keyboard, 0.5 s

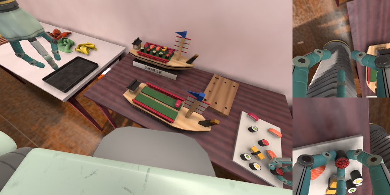R 565 552 10, -19 98 -5, -94 -19 -27, 25, tips 0 -20 146, 17 10 147, -19 10 146. L -340 229 323, 0 100 0, 20 0 98, 46, tips 0 31 146, 27 -16 147, -26 -16 147. Base. Camera 588, 0 81 59, 100 0 0

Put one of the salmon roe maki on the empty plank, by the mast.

R> a47 r59 w28 q18 x15 middle 0 1 1
